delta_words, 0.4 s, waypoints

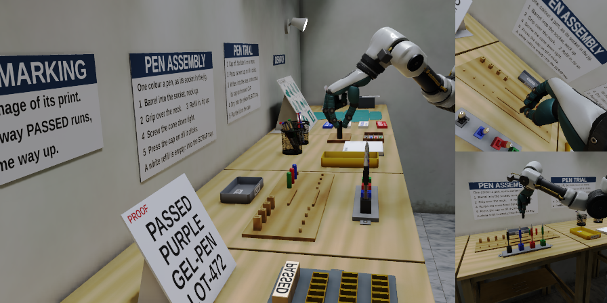R 280 182 1203, -6 100 0, -98 -6 20, 4, tips 15 37 124, 25 56 126, 6 57 125, -10 42 56, -22 41 51. Base. Camera 394, -1 20 98, 100 5 0

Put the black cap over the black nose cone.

R right 29 down 4 near 109 tipleft 1 close 4t501511497i498494498m500495498r500500500l500500500
